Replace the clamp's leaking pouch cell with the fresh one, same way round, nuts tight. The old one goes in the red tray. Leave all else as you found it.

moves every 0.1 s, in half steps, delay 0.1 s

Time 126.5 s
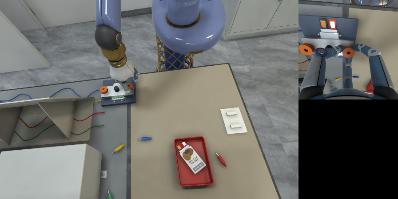C560 R464642345500600500575500434024t500480646i519509646m483511645e486520395

R498500496500624500500
R498500496500624500500
R498500498500624502500
R498500498500624502500
R498500498500624500500e521500483
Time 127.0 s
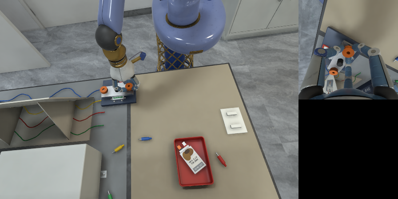C560 R464642344500600500474500403024t500480646i518509646m482510645e494519390

R498500498500624500500
R498500498500624500500i474489484
R498500498500624502500
R498500498500624502500
R498500498500624502500
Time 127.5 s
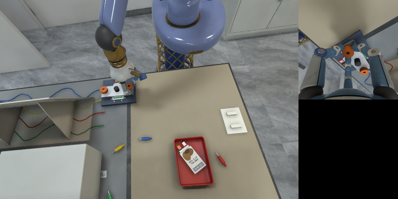C560 R464642344500600500402500480024t500480646i517510646m481510645e501520385

R498500498500624502500
R498498498500622502500
R498498498500622502500
R498500500498622500500i476487485
R498498500498624500500
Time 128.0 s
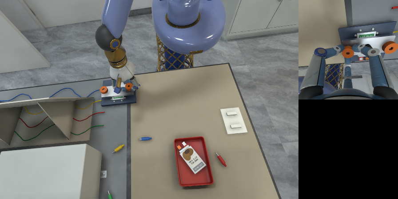C560 R464643344501600500438501579025t500480646i516510646m481510646e508521379

R500498498500624502500
R500498498502622502500
R500498498500622500500
R500498498500622500500i476485485m525485485e528514478
R500498498500622502500
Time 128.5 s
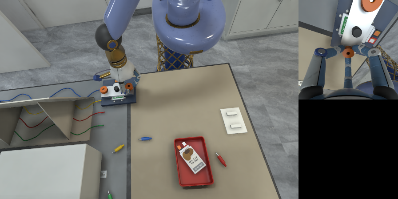C560 R464643344500600500533500594024t500481646i517511646m481511646e516525373

R500498498500614502500
R500498498500574500500
hold
R500498498500504500500i474486483m523483485
hold
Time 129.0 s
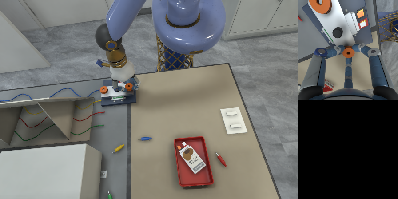C560 R464643344500600500578500563024t500481646i518510646m482511646e520528369

Rt500514493i480489488m518487489
Rt500505498i493496497m506495497
R500498498500496500500t500499500i501500500m500501500
Rt500499500i501500500m499501500
R500500498500492500500t500498500i501500500m499500500
R500500498500480500500t500498500i501500500m498500500
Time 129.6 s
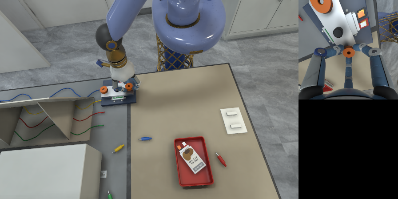C560 R464642344500600500577500564029t500479646i521511647m481513646e520527369

R500500500500462500500t500495500i504502499m495502500
R500500500500428500500t500495500i505502499m495502500
R500500500500398498500t500495500i504502499m497501500
R500500502500382498500i501501500
R500498502500378500500m499500500
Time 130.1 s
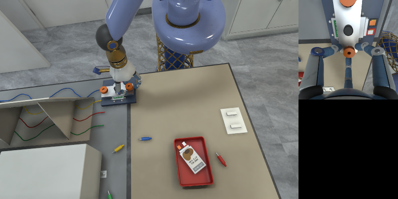C560 R464643344500600500527500596040t500473646i525514646m476515646e515524373

R500498500500378500500t500499501
R500498500500378500500
R498500500500380500500
R500500500500380498500
R500500500500378498500
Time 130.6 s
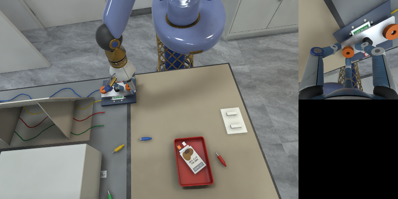C560 R464642344499600500426500568041t500471647i525514646m475515646e507521379

R500498500500378500500
R500498502500378500500
R500500500500378498500
R498500500500380498500
R500498500500380500500
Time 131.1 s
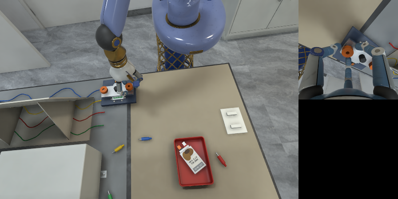C560 R463642344500600500407500464041t500471647i525514646m475515646e500520385

R500498500500378500500
R500500500500378500500
R500500500500378498500
R500500500500380498500m500500501
R500500500500380500500
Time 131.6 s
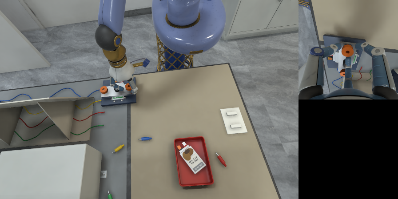C560 R463642344500600500500500400041t500471647i525514646m475515646e493520390

R500500500500378500500e468504524
R502498500500378500500
R500498502500378500500
R500500502500378500500
R500500500500380500500
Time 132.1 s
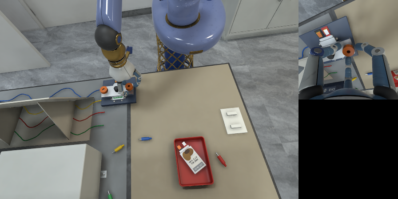C560 R463642344500600500590500455041t500471647i525514646m475514647e485521396

R500500500500380500500
R500500500500378500500
R500500500500378498500
R500500500500378498500
R500498500498380500500
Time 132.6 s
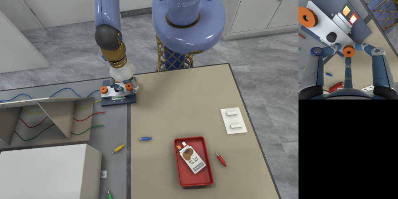C560 R463642344500600500586500550041t500471647i525514646m475514647e477524402

R500500500498388500500
R500500500500428500500
R500500500500472500500
hold
R500500500500500500500
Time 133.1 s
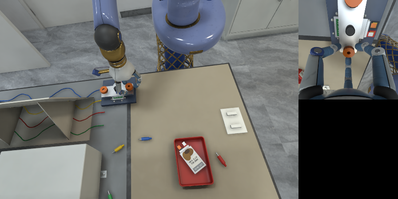C560 R463642344500600500538500592041t500471647i525514646m475514647e473526405

R500500500t500504500i498499501m503498500
Rt500506500i493496501m505497500
R500498500500502500500t500506500i491495500m505497500
R500500500t500506500i494497500m505497500
R500500500500504500500t500506499i498499499m505497499
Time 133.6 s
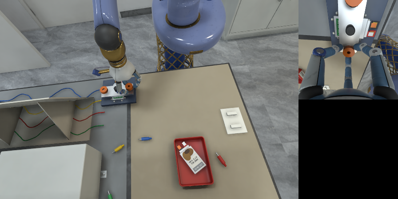C560 R463642344500600500539500592029t500478647i519511648m479512647e473526405

R500500500500510500500t500505498i492495496m508495497
R500500500500522500500t500510495i483491491m515491492
R500500500500560500500t500514493i479488488m520488488
R500500500500600500500t500513493i479489489
R500498500500620500500t500514493i478489488
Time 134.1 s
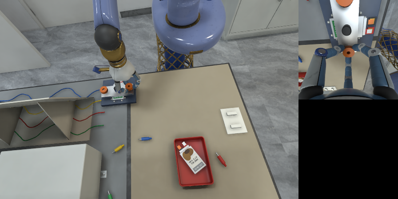C560 R463642344500600500565500576025t500481646i519510647m482511646e476524402

R500498500500622500500t500516492i475488486m521487487
R500498498500622500500t500518491i473487484m524485485
R500498498502624500500t500519490i472487483m524484484
R500498498502624500500
R500498498500624502500e525492482
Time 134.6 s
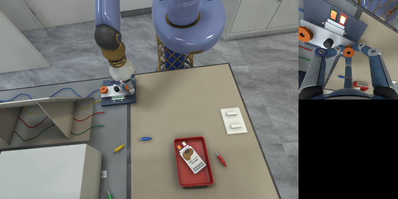C560 R463642345501600500594499465025t500481646i519509646m482511646e485521396

R500498498500622502500
R500498498500622500500
R500498498500624500500
R498498498500624500500
R498498496500624500500
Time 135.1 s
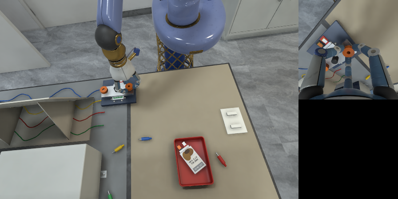C560 R464642345500600500521500402024t500480646i518509646m482510646e491519392

R498496498500622502500
R498496498500622502500
R498498498500624500500
R498498498500624500500
R498496498500624500500
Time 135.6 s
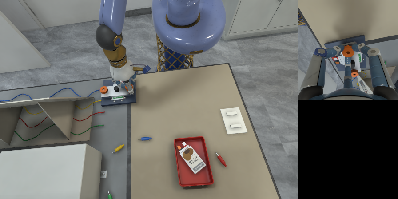C560 R464642344500600500415500447024t500480646i518509646m481509646e499519386

R498496500500622502500
R498498500500622502500
R498496500500624500500i474488484m525487485
R498496500500624500500
R498496500500624500500
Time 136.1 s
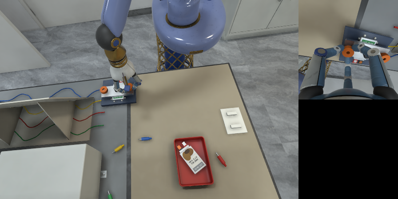C560 R464642344500600500410501544025t500480646i517509646m481509646e506521380

R500496500500622500500
R500496500500622500500
R500496500502622502500e530510480
R500496500502624502500
R500496500500624500500
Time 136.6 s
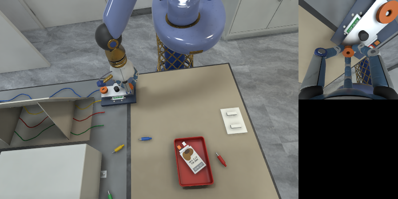C560 R464642344500600500499500600024t500480646i517510646m481510646e514524374

R500496500498624500500
R500496500500614502500
R500496500500574502500i474486483m526486484
R500496498500528500500
hold
